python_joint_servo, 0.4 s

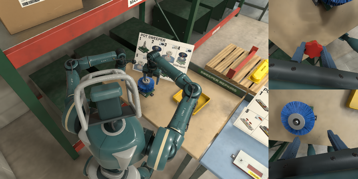R joints 100 10 -90 72 -80 94 -117, 507 -3 173, 0 1 -100, 0 -100 -1, 76. L joints 96 41 -93 89 -86 90 156, 511 211 117, 0 0 -100, -95 -32 0, 42. Torso joints 403. Base. Camera -258 -232 1064, 57 26 -78, 40 -92 -2
right.servo_j([1.754, 0.169, -1.577, 1.262, -1.401, 1.644, -2.042])
right.gripper.move(0.076)
left.servo_j([1.669, 0.723, -1.630, 1.557, -1.495, 1.578, 2.731])
left.gripper.move(0.042)
torso.move(0.403)
base.move(0.000, 0.000, 0.000)

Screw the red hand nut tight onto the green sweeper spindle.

right.servo_j([1.778, 0.481, -1.545, 1.708, -1.362, 1.663, -1.900])
left.servo_j([1.757, 0.532, -1.585, 1.421, -1.420, 1.678, 2.796])
left.gripper.move(0.031)
torso.move(0.402)
